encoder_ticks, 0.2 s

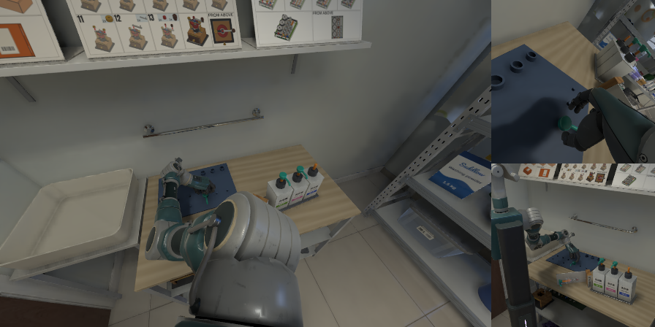R joints 42 7 76 63 -76 -86 95, 328 -567 57, -1 1 -100, -94 -35 0, 45, tips 15 17 124, 24 76 126, 6 77 126, -10 40 66, -21 39 59. Torso joints 812. Base. Head -84 45. Camera 62 -86 775, 7 -70 -71, -99 -10 0
2525,2132,2918,2765,1180,1065,3131,45,15,17,124,24,76,126,6,77,126,-10,40,66,-21,39,59,812,0,0,2048,1092,2560

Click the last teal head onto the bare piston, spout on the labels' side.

2522,2135,2920,2752,1182,1070,3141,38,15,22,124,24,70,125,6,71,125,-10,40,65,-21,39,59,812,0,0,2048,1092,2560
